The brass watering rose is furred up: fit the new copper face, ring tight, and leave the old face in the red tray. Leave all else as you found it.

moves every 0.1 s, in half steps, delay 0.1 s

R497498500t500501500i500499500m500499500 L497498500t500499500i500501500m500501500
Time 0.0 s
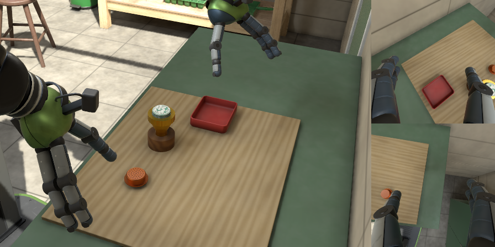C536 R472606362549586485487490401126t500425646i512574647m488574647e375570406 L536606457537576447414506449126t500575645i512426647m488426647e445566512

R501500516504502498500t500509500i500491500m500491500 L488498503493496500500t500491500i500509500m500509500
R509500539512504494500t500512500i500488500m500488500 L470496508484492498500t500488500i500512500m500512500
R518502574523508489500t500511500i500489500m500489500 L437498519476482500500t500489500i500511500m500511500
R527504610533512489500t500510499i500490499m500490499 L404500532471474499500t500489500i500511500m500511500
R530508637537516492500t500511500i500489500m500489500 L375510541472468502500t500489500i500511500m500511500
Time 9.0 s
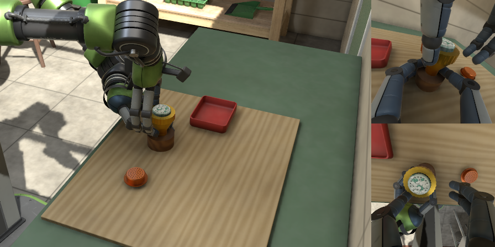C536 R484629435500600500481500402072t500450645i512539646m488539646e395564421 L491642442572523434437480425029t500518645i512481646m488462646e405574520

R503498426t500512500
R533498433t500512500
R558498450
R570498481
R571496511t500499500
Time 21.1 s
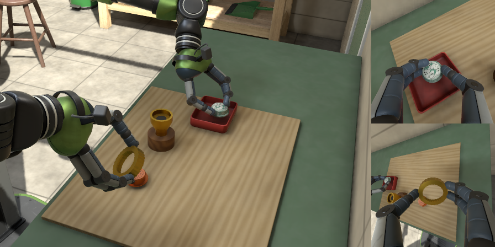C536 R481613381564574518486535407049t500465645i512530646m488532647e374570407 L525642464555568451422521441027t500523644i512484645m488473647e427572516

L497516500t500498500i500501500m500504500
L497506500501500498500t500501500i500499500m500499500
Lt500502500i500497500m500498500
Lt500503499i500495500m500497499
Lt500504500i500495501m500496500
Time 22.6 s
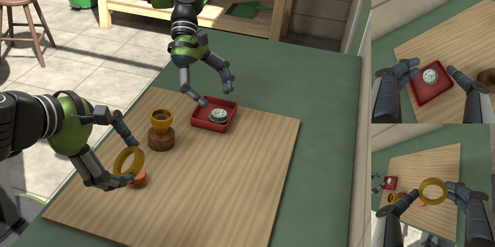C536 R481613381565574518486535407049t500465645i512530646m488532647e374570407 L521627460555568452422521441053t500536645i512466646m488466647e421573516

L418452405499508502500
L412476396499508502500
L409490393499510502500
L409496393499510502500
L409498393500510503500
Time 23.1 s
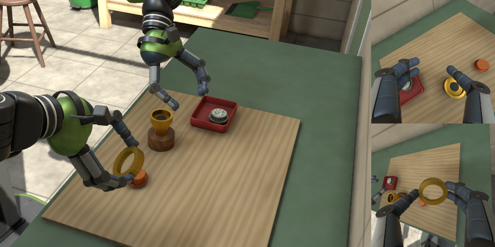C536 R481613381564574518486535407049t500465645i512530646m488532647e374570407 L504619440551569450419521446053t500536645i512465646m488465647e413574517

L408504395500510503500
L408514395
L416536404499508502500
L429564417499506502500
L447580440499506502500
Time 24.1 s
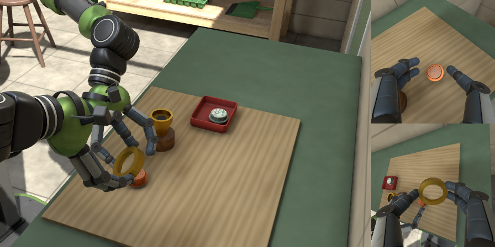C536 R481613381564574518486535407049t500465645i512530646m488532647e374570407 L480636411547571447415520452053t500536645i512465646m488465647e413573513

hold
hold
L500510500
L502522497
L503536495
L503542495t500496500i500504500m500504500
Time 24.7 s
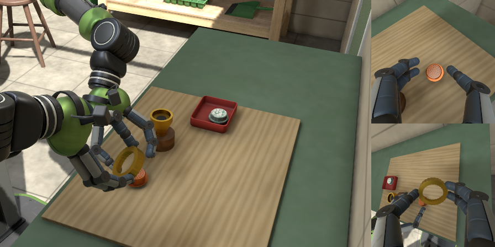C536 R481613381565574518486535407049t500465645i512530646m488532647e374570407 L480638411546571447415520452053t500536645i512465646m488465647e415573512

L501540498t500488500i500512500m500512500
L499532502t500488500m500512500
L499518502t500489500i500511500m500512500
L499508502501502498500t500497499i500502500m500503499
Lt500495498i500502499m500505498
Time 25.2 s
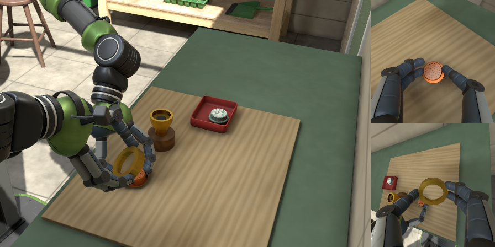C536 R481613381565574518486535407049t500465645i512530646m488532647e374570407 L481645410546571447415520452033t500525646i512476646m488474647e416573510

L499502502500500500500t500491497i500504499m500509497
Li500505498
Lt500491498i500505499m500511498
Lt500491498i500504499m500512497
hold
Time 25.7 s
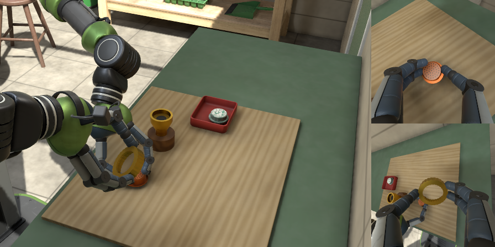C536 R481613381565574518486535407049t500465645i512530646m488532647e374570407 L480645410546571446414520452027t500523645i512483645m488474647e416573510

hold
L499478504m500513497
L500452507
L503416512
L505394521
L513388541
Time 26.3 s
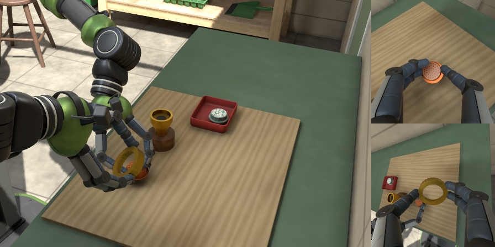C536 R481613381565574518486535407049t500465645i512530646m488532647e374570407 L481637411546571447414520452027t500523645i512484644m488474647e414573513

L519398560
L528428581
L532460589
L530486583
L522496565
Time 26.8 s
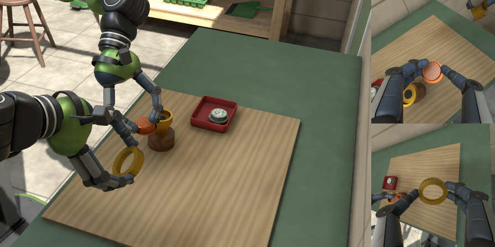C536 R481613381565574518486535407049t500465645i512530646m488532647e374570407 L486621425546571446414520452027t500523645i512484644m488474647e408574519

L512500538
L504500518
hold
hold
L499498502
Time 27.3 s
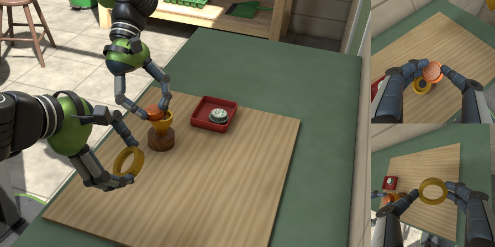C536 R481613381565574518486535407049t500465645i512530646m488532647e374570407 L488621431546571447414520452027t500523645i512484644m488474647e407574520

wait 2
L505502521
L510504537
L516508550
L516510550
L512514538
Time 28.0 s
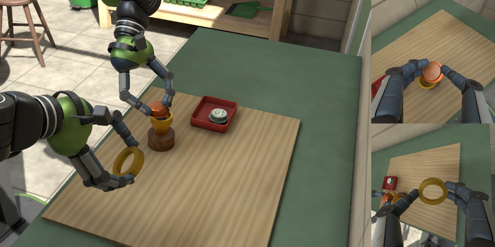C536 R481613381565574518486535407049t500465645i512530646m488532647e374570407 L491622438546571446414520452027t500523645i512484644m488474647e406574521

Rt500514498i500487497m500485496 L507518522
L503516510
L500514503
L499510502
Rt500517497 L497512500
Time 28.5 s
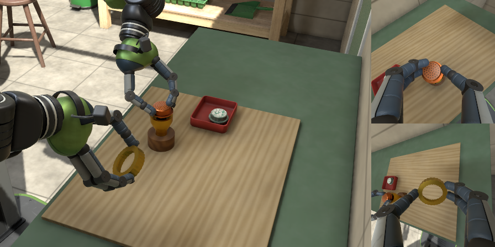C536 R481613381565574518486535407049t500464645i512530646m488531646e374570407 L492625440546571446414520452027t500523645i512484644m488474647e406574521

L497510500
L497510500
L499506502
hold
hold
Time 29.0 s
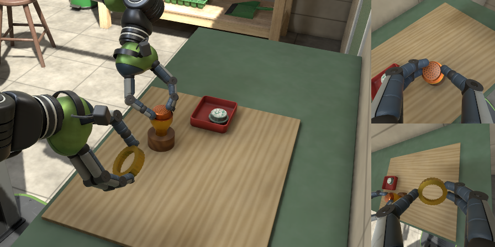C536 R481613381565574518486535407049t500464645i512530646m488531646e374570407 L492627440546571447414520452027t500523645i512484644m488474647e406574520

Lt500494498m500511497
L499500502501502498500t500498499m500504499
L499500502500500500500t500501500i500499500m500499500
Lt500502500i500498500m500498500
Lt500503500i500496500m500497500
L499500502500502500500t500504500i500495500m500496500
L497500500500500500500t500514501i500484502m500489500
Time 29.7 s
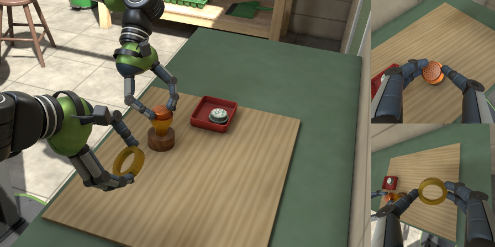C536 R481613381565574518486535407049t500464645i512530646m488531646e374570407 L492627440546571447414520452032t500525645i512481644m488471647e406574520

L496500502t500522500i500478502m500485500
L482498514t500518500m500489499
L470498528496498499500t500509500
L459506537484492498500t500501500i500494500
L459514537472486497500
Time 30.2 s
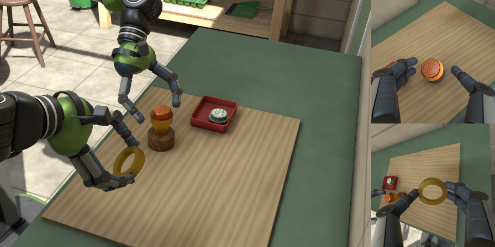C536 R481613381564574518486535407049t500464645i512530646m488531646e374570407 L489627443547570446415520452069t500545645i512460646m488458646e401573523

L468522531462482498500
R499498504 L479526522456478496500t500499500
R503498520498500506500 L488530513456478496500
R508498540496498512500 L494530508455476495500
R513498568494498523500 L497530505456478496500
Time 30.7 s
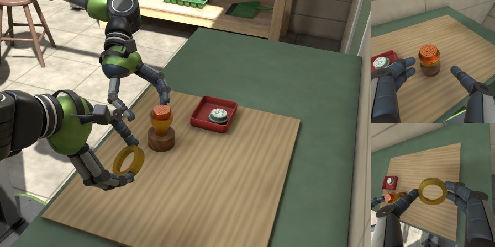C536 R481612382564575518486535407049t500464645i512530646m488531646e374570407 L484631447554555437421507439069t500544645i512458647m488457646e392572526

R517498590489496529500 L499530504456478496500
R519498604488496533500 L503530500456478496500
R522496611487494535500 L508532496456478496500
R522496611487494535500 L518532486462480495500
R523496612487494535500 L529528476471484496500t500495500i500504500m500505500
